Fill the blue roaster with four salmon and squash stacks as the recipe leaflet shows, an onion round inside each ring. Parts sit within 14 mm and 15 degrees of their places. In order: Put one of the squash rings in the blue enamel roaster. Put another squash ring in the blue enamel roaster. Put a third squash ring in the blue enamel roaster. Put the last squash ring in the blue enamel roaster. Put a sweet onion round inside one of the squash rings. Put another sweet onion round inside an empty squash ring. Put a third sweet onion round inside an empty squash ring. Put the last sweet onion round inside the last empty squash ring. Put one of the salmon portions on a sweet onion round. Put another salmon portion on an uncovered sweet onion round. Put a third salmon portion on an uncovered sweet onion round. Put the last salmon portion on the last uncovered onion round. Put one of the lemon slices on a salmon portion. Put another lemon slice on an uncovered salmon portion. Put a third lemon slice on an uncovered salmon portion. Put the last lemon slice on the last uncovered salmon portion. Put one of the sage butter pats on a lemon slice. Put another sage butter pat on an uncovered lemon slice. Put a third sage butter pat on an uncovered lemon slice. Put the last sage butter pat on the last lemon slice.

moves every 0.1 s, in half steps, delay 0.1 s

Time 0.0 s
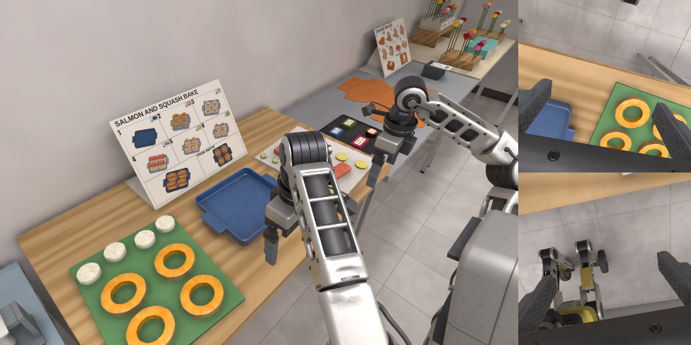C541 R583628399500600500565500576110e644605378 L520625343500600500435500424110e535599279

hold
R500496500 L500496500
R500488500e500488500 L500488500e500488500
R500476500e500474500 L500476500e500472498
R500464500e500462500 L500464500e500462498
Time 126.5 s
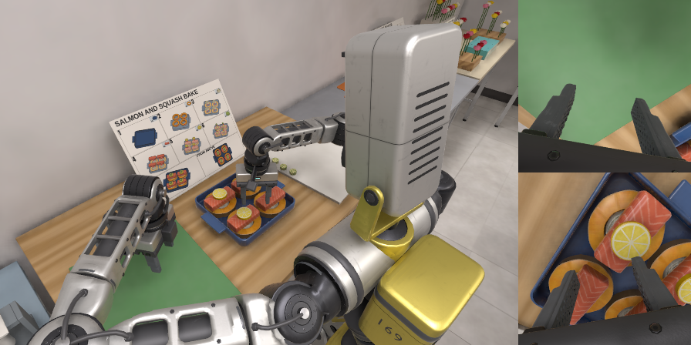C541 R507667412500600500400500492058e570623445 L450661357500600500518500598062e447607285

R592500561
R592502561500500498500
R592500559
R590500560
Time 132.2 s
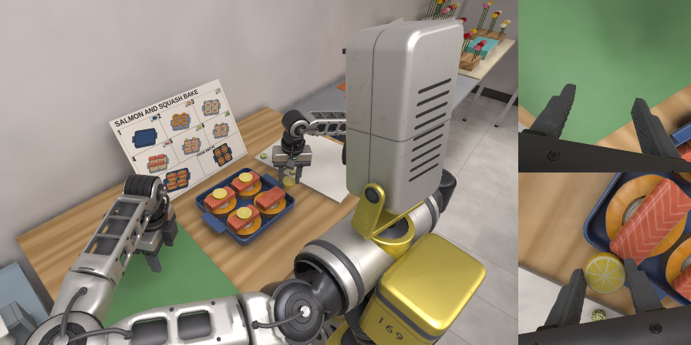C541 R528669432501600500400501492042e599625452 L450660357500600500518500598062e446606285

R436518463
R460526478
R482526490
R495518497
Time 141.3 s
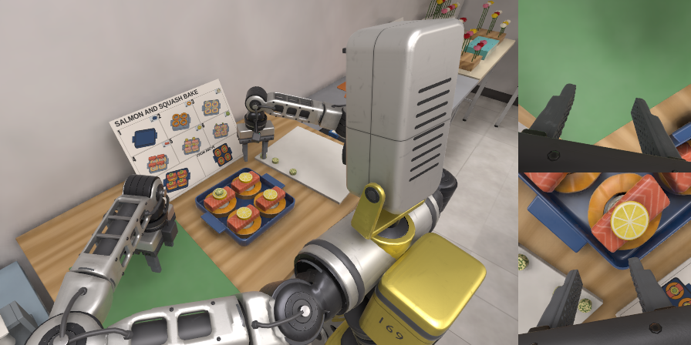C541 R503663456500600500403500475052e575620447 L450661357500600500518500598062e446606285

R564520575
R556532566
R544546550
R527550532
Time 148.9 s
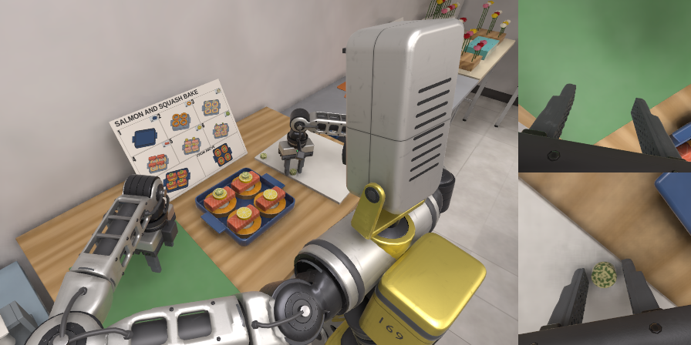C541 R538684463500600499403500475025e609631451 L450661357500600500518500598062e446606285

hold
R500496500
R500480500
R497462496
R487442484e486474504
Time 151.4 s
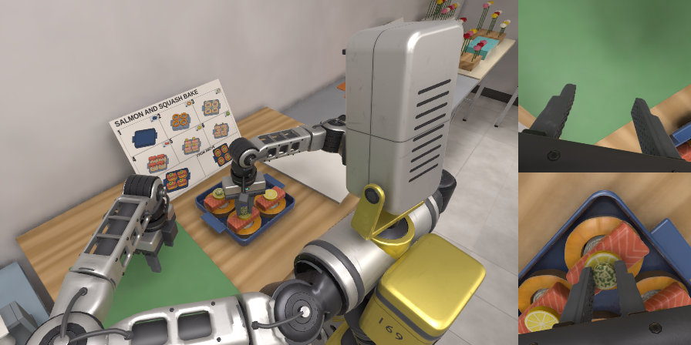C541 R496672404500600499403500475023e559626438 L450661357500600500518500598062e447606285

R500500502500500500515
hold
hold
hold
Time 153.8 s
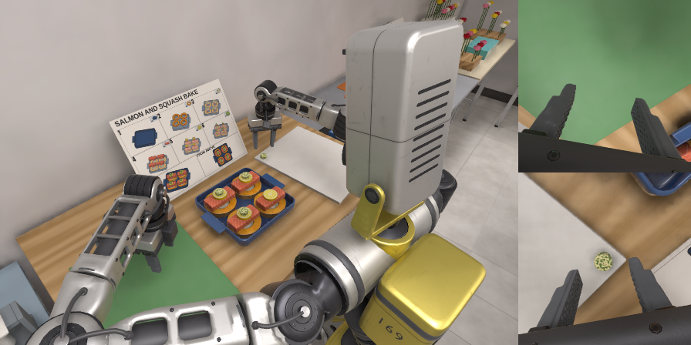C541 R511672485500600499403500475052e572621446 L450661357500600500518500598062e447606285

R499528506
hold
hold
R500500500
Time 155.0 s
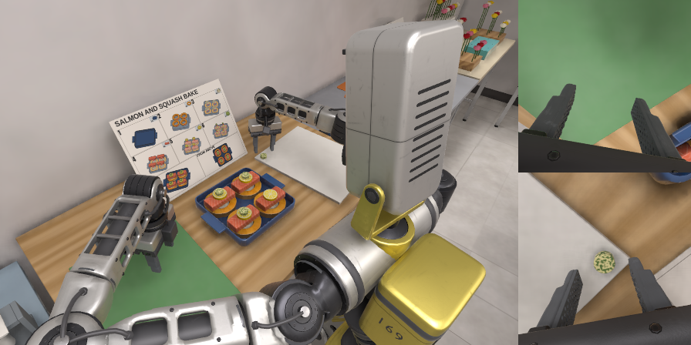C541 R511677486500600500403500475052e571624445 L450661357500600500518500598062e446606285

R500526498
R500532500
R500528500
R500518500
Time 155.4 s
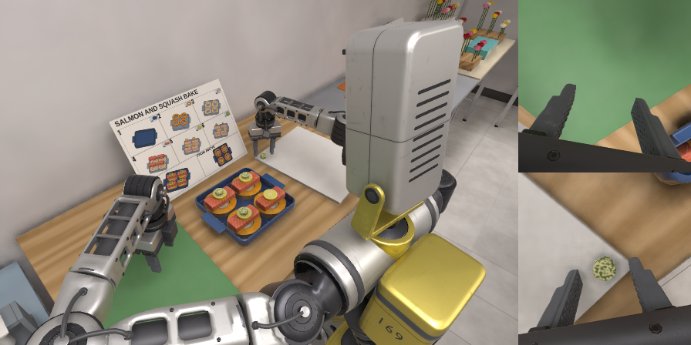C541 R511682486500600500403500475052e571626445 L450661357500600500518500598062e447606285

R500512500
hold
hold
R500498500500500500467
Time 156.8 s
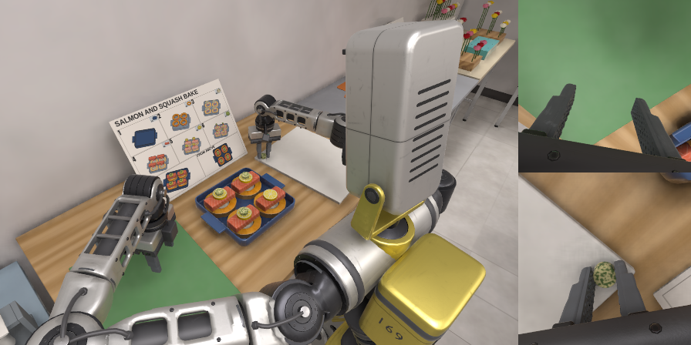C541 R511684486500600500403500475023e571627445 L450661357500600500518500598062e447606285

R501434482
R503420463
R503430437
R506450414
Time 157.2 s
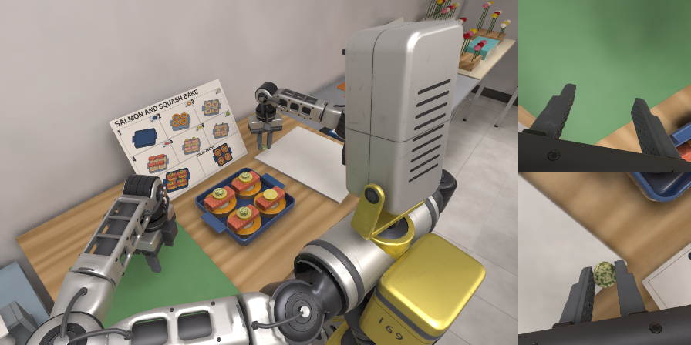C541 R512669480499600500403500475023e575622447 L450661357500600500518500598062e447606285

R507470400
R509484394
R508496392
R506502392
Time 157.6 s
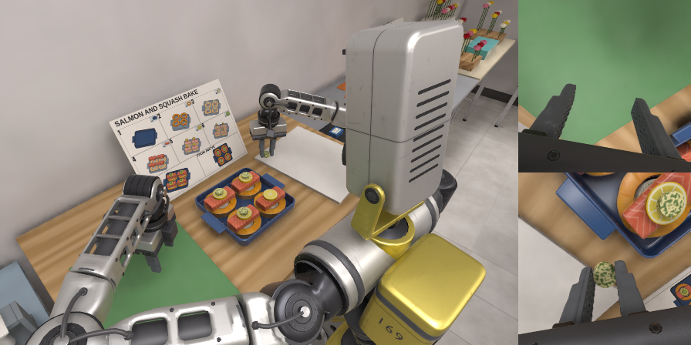C541 R513663458500600501403500475023e584620450 L450661357500600500518500598062e447606285

R508506392
R508508392
R505516398
R503526413
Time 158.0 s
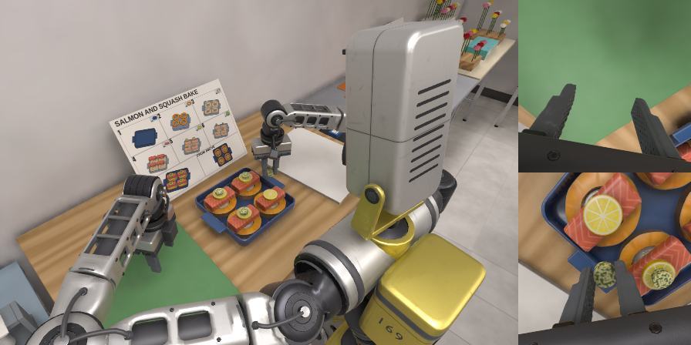C541 R515664435500600501403500475023e585622450 L450661357500600500518500598062e446606285

R504536443
R502538473
R501528490
R500516498
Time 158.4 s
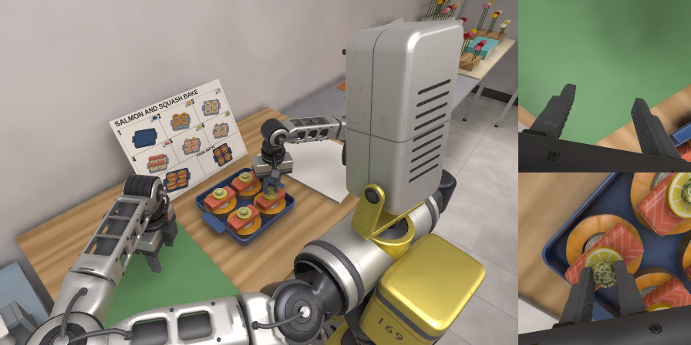C541 R516671424500600500403500475023e583626450 L450661357500600500518500598062e446606285

hold
hold
hold
R500500500500500500515
hold
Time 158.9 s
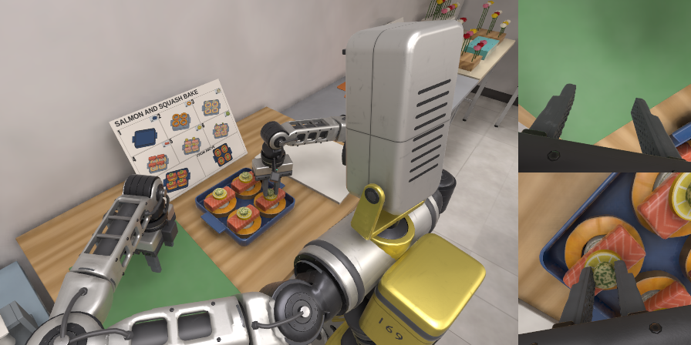C541 R516673424500600500403500475023e583627450 L450661357500600500518500598062e447606285

hold
hold
R500490500
R500474500
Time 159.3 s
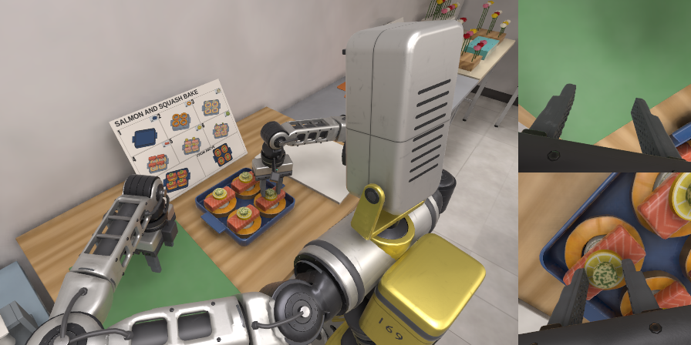C541 R516673424500600500403500475038e583627450 L450661357500600500518500598062e447606285

R498452502504500501500
R499430508510500502500e496446501 Le500500502
R500414516515500504500e502418498
R502406524519500503500e509408495
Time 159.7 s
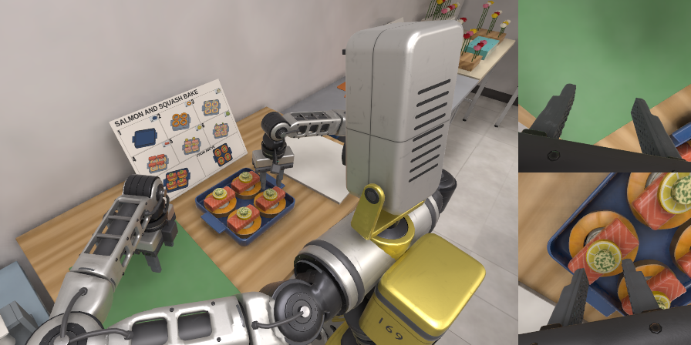C541 R515662425499600503403500475038e582620450 L450661357500600500518500598062e447606285

R502410528519500503540e511416490
R502418528519500503540e514426488
R502432526515500504540e514438486
R501448522511500504530e514448486
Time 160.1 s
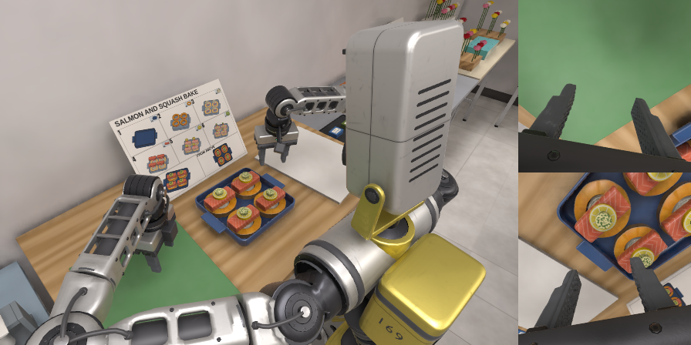C541 R516643431496598517403500475070e584602448 L450661357500600500518500598062e447606285

R502470514508500503500e511466490
R501488506e503484495
hold
hold
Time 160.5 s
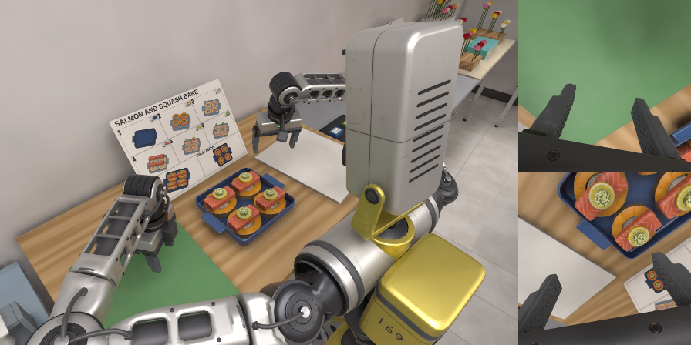C541 R516635434494597524403500475100e587594446 L450660357500600500518500598062e447606285

hold
hold
hold
hold
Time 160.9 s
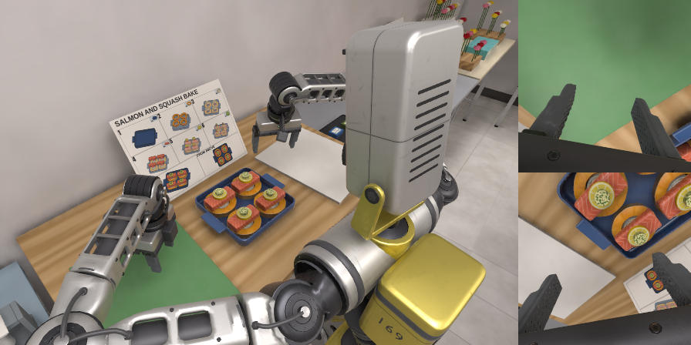C541 R516635434494597524403500475100e586594446 L450661357500600500518500598062e447606285

hold
hold
hold
hold
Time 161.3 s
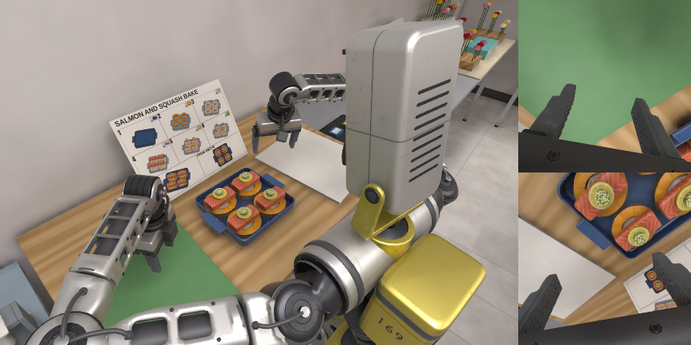C541 R516635434494597523403500475100e586594446 L450661357500600500518500598062e447606285

done
